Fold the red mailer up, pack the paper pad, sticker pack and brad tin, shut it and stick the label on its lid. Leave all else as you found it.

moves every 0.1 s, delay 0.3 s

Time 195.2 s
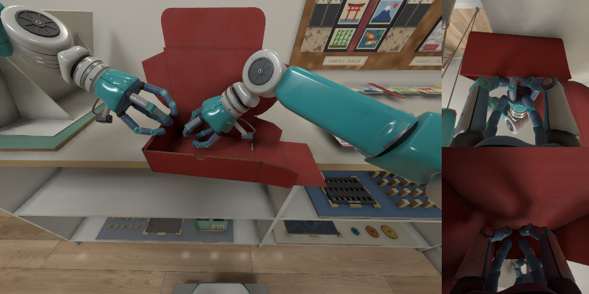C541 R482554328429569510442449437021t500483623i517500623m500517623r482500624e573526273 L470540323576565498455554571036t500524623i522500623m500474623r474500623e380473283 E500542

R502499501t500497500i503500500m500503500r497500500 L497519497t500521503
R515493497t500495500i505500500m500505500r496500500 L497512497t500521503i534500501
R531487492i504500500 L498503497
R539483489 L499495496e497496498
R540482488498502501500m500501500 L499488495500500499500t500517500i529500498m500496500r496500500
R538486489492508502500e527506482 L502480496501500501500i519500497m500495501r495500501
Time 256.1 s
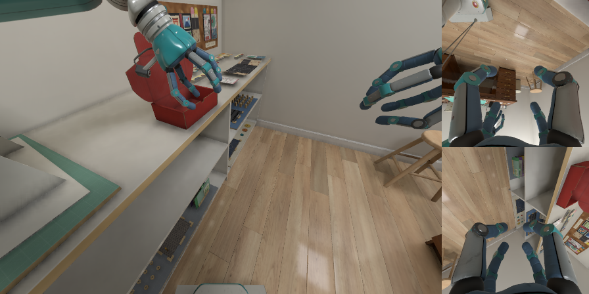C542 R570526313475580554495443582038t500474623i526500623m500526623r474500623e642493242 L491529338557582499443540572083t500548624i547500624m500452623r452500623e406490292 E500542

B497494508
B497494508
B497494508
B497495508
B498495507
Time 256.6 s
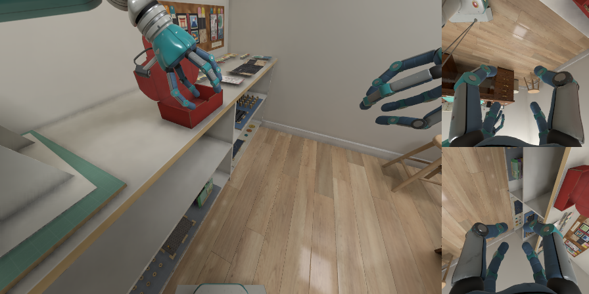C542 R570526313475580554495443582038t500474623i526500623m500526623r474500623e642493242 L491529338557582499443540572083t500548624i547500624m500452623r452500623e406490292 E500542

B498496507
B498496507
B498496506
B498497505
B498497505
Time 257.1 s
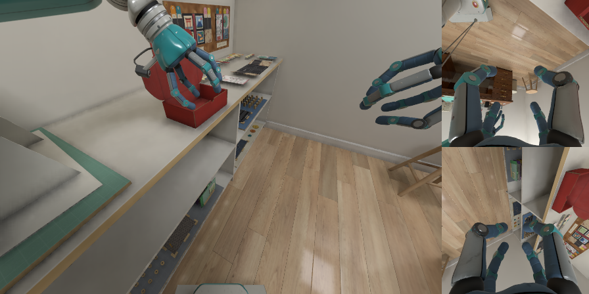C542 R570526313475580554495443582038t500474623i526500623m500526623r474500623e642493242 L491529338557582499443540572083t500548624i547500624m500452623r452500623e406490292 E500542

B498497504
B498497504
B498497503
B499498502
B499498501
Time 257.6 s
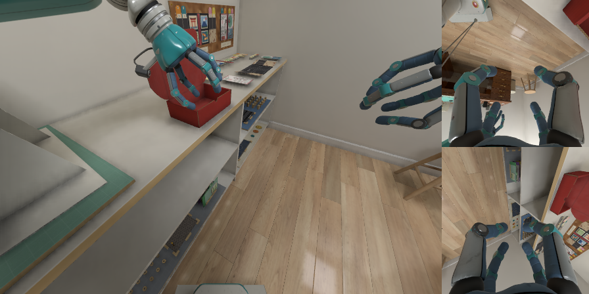C542 R570526313475580554495443582038t500474623i526500623m500526623r474500623e642493242 L491529338557582499443540572083t500548624i547500624m500452623r452500623e406490292 E500542

B499498502
hold
B499498505
B499498516
B499498530
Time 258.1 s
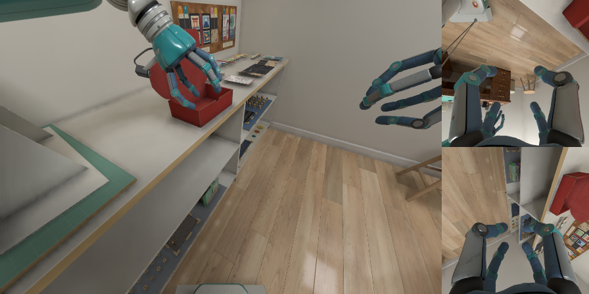C542 R570526313475580554495443582038t500474623i526500623m500526623r474500623e642493242 L491529338557582499443540572083t500548624i547500624m500452623r452500623e406490292 E500542

L498499499 B499499536
R499499500 B499500527
hold
R501499499 L502498499
hold
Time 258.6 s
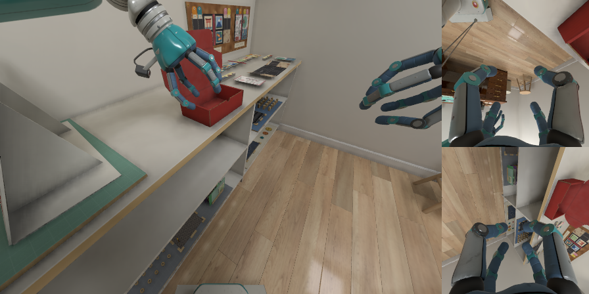C542 R570526313475580554495443582038t500474623i526500623m500526623r474500623e642494243 L491529338557582499443540572083t500548624i547500624m500452623r452500623e406490292 E500542

hold
hold
hold
hold
B500500500
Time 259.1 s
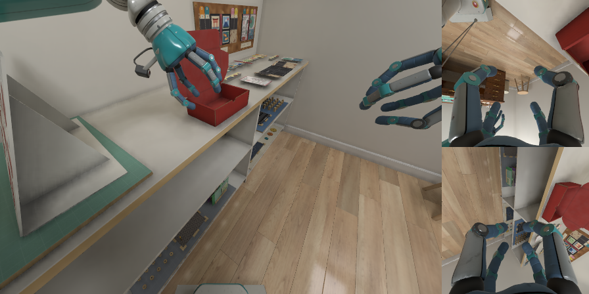C542 R570526313475580554495443582038t500474623i526500623m500526623r474500623e642494242 L491529338557582499443540572083t500548624i547500624m500452623r452500623e406490292 E500542

E510498
E534493
E567487
E600480
E626475
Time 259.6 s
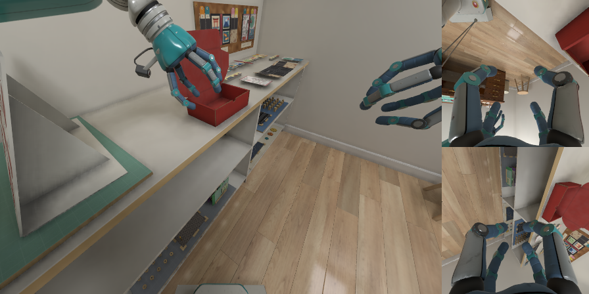C542 R571526313475580555496443582038t500474623i526500623m500526623r474500623e642494241 L492529338557582498444540572083t500548624i547500624m500452623r452500623e407490293 E500542

E639472
E640472
E626475
E601480
E566487
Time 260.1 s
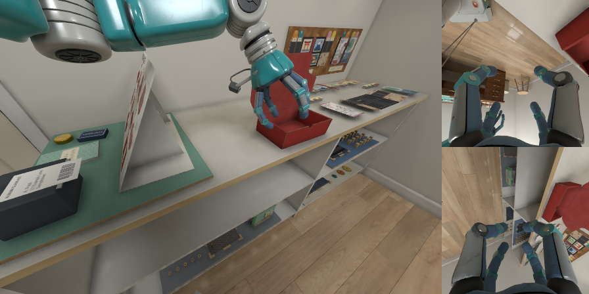C536 R602528267505580560537443574038t500474623i526500623m500526623r474500623e628495169 L546531328549582470487540591083t500548624i547500624m500452623r452500623e449492330 E530536

hold
hold
hold
hold
hold
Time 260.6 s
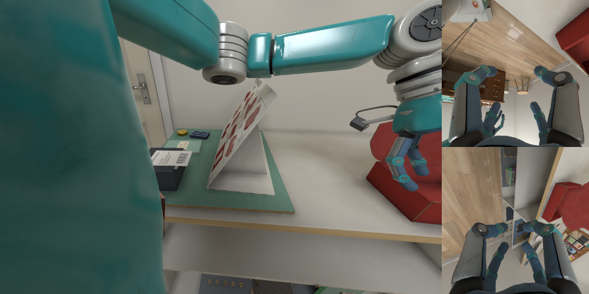C530 R607530212534580550568443547038t500474623i526500623m500526623r474500623e583498114 L587533293528582451532540586083t500548624i547500624m500452623r452500623e504494342 E559530

hold
L485481514500494504500t500499500i499500500m500502500r501500500
L471463529500488508500t500497500i495500500m500505500r505500500
L464455536499486510500t500491499i486500499m500514499r514500499
L464457535499486510500t500497500i496500500m500505500r505500500
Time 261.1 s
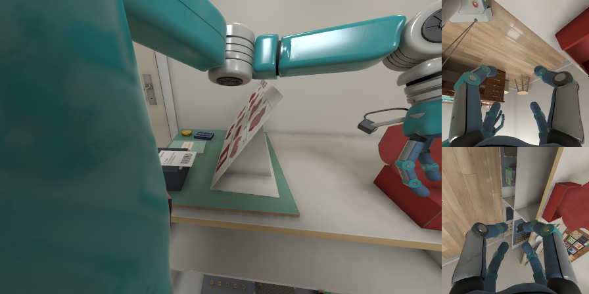C530 R607530211534580549568443546038t500474623i526500623m500526623r474500623e581498113 L588533292528582450534540585083t500548624i547500624m500452623r452500623e506494342 E560530

L464459535500485510500t500502500i504500500m500496500r497500500
L463461537500484511500r493500500
L461464539499484511500e465472518
L460466540499483511500
L460469540500483510500
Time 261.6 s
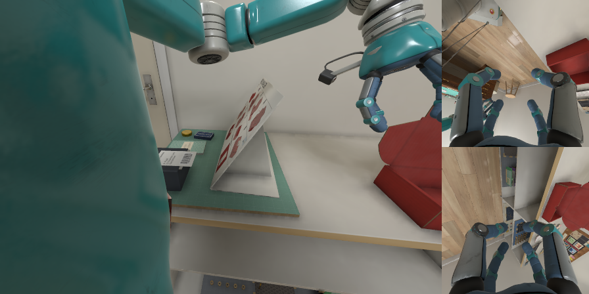C530 R607530211534580549568443546038t500474623i526500623m500526623r474500623e581498113 L571512309525586456504544590071t500544623i541500623m500459623r459500623e491482355 E560530

L459472540500482510500
L457476542500481511500
L456480544501480511500
L456485545501479511500
L456488545501478511500e458478497
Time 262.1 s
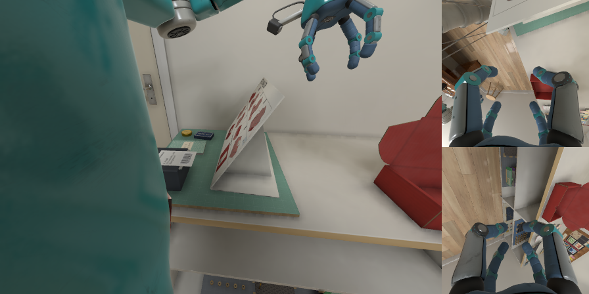C530 R607530211534580549568443546038t500474623i526500623m500526623r474500623e581498113 L549495331521590463467542584079t500546623i546500623m500454623r454500623e470469362 E560530

L456493545502478510500
L454497545502478510500
L455504545502478509500
L455511544502478509500
L457518543502478508500
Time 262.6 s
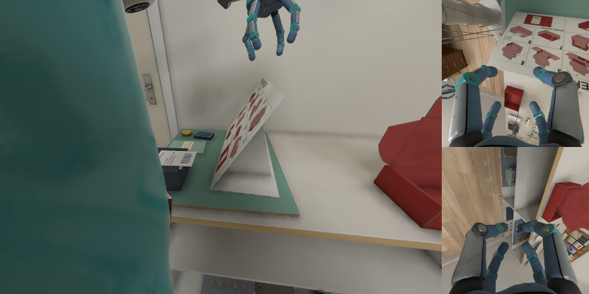C530 R607530211534580549568443546038t500474623i526500623m500526623r474500623e581498113 L525488355516595472430531564079t500546623i546500623m500454623r454500623e448457362 E560530

L459523541503478507500
L460528540503478507500
L460531539503479507500
L462535538503480506500
L464538536504480506500
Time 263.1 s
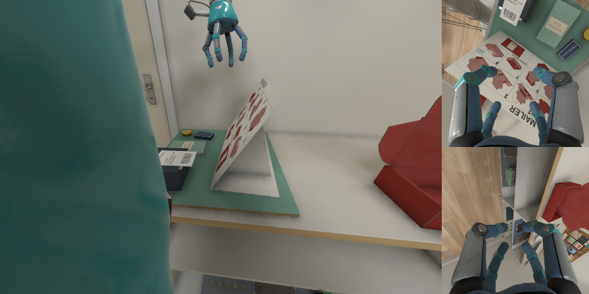C530 R607530211534580549568443546038t500474623i526500623m500526623r474500623e581498113 L502496378511597481406517530079t500546623i546500623m500454623r454500623e432451356 E560530

L466541534504481505500
L467544532504482504500
L468545531503482504500
L469546530503482504500
L471548529504483503500
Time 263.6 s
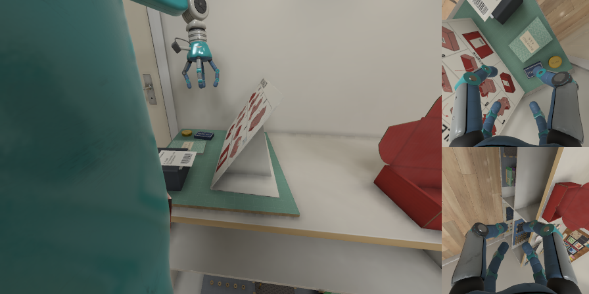C530 R607530211534580549568443546038t500474623i526500623m500526623r474500623e581498113 L482516399506599490400505493079t500546623i546500623m500454623r454500623e427452355 E560530

L473550527504484503500e510526506
L473550526504485503500
L476547525504486502500
L484530515502491501500
hold
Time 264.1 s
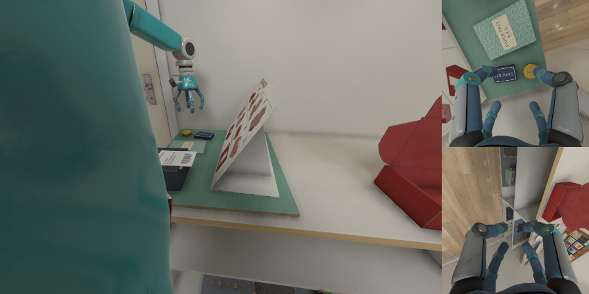C530 R607530211534580549568443546038t500474623i526500623m500526623r474500623e581498113 L465542415502600496408500462079t500546623i546500623m500454623r454500623e430464358 E560530

hold
L500497499501500501500
hold
L500499500500500500500
hold
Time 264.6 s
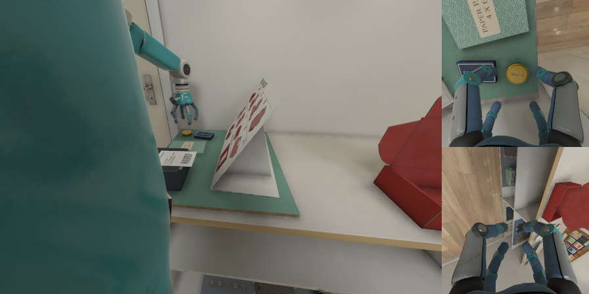C530 R607530211534580549568443546038t500474623i526500623m500526623r474500623e581498113 L458555422500600500414500450079t500546623i546500623m500454623r454500623e435474360 E560530

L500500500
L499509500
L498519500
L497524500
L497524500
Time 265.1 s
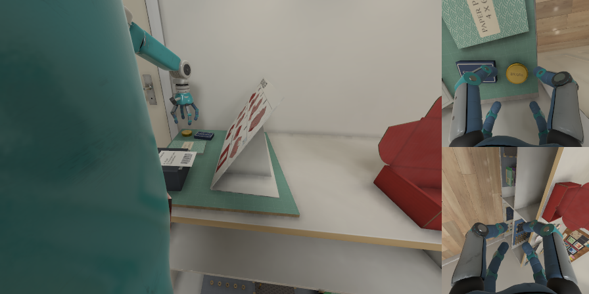C530 R607530211534580549568443546038t500474623i526500623m500526623r474500623e581498113 L458556422500600500414500450079t500546623i546500623m500454623r454500623e435474360 E560530

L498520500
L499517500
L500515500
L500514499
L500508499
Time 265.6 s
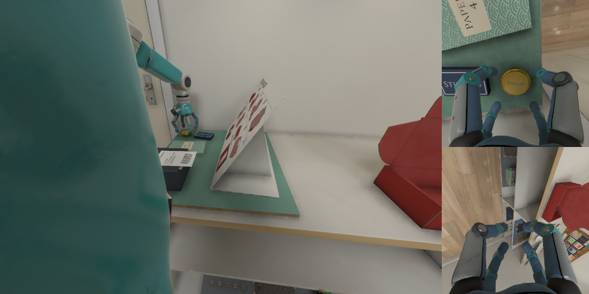C530 R607530211534580549568443546038t500474623i526500623m500526623r474500623e581498113 L457568422500600500414500449079t500546623i546500623m500454623r454500623e438483360 E560530

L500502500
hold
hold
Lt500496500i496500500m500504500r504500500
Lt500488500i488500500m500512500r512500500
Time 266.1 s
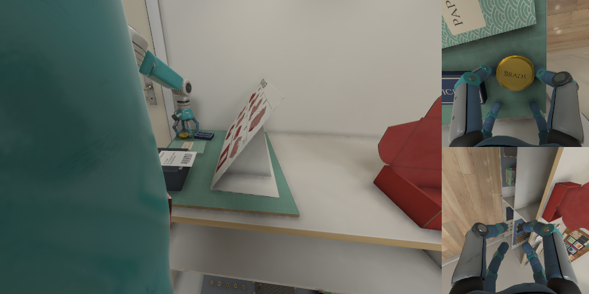C530 R607530211534580549568443546038t500474623i526500623m500526623r474500623e581498113 L457573422500600500414500449079t500546623i546500623m500454623r454500623e441488359 E560530

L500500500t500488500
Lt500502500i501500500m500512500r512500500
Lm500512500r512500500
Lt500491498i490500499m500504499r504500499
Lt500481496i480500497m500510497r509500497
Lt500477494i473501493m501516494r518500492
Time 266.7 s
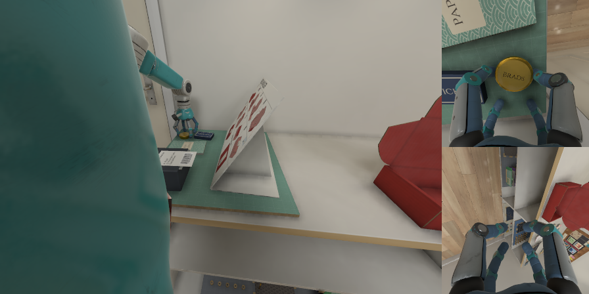C530 R607530211534580549568443546038t500474623i526500623m500526623r474500623e581498113 L457573423500600500414500450065t500542624i546500624m500464623r464500623e441488359 E560530

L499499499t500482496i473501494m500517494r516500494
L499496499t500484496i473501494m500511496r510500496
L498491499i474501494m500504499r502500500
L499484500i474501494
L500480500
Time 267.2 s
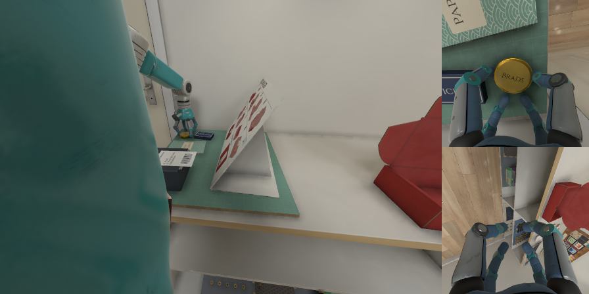C530 R607530211534580549568443546038t500474623i526500623m500526623r474500623e581498113 L457573422500600500414500449044t500538623i545500623m500480618r482500617e441488359 E560530

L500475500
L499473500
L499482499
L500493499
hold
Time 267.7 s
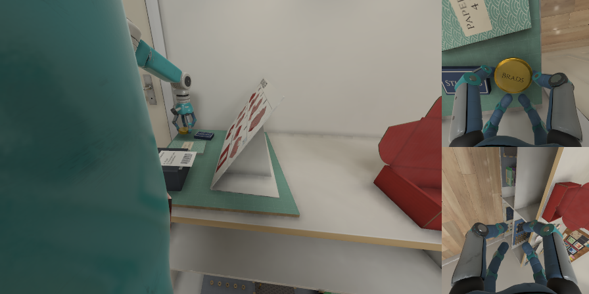C530 R607530211534580549568443546038t500474623i526500623m500526623r474500623e581498113 L457565422500600500414500450040t500538623i545500623m500484617r484500617e437481360 E560530

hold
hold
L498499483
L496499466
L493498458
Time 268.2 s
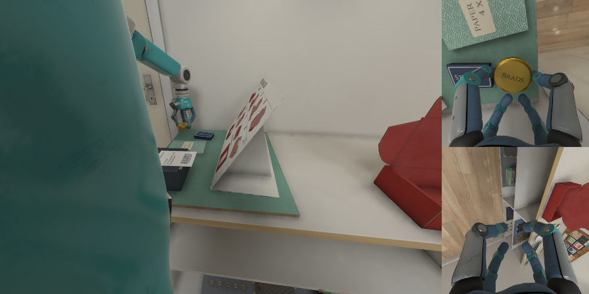C530 R607530211534580549568443546038t500474623i526500623m500526623r474500623e581498113 L457560422500600500414500450040t500538623i545500623m500484617r484500617e435478359 E560530

L494498458
L495499458i474499494
L495501461i474498494
L497511475i474498494
L499521490i474498494
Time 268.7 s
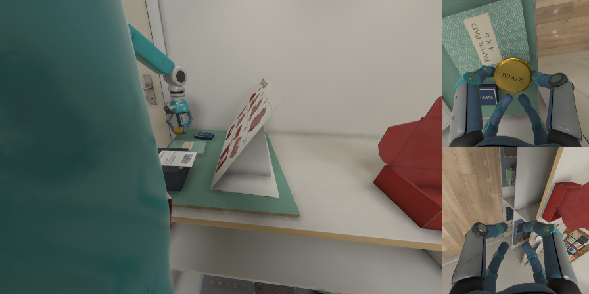C530 R607530211534580549568443546038t500474623i526500623m500526623r474500623e581498113 L456560407500600501414500450040t500538623i545500623m500484617r484500617e425466356 E560530

L500520499i474498494
L500512500i474498494e505508503
L499507500i474498494e503506502
L500506500i474498494e503506502
Li474497494e501504501
